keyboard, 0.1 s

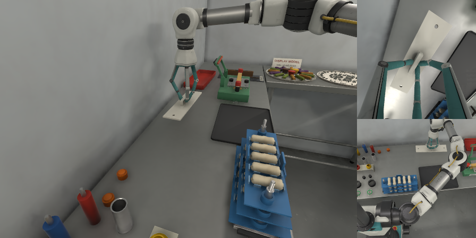R 23 323 693, 0 100 1, 91 0 -41, 10, tips 0 -16 199, 7 7 197, -6 7 197. Base. Camera 414, -1 52 86, 100 2 0

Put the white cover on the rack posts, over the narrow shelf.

> d10 r7 s20 x10
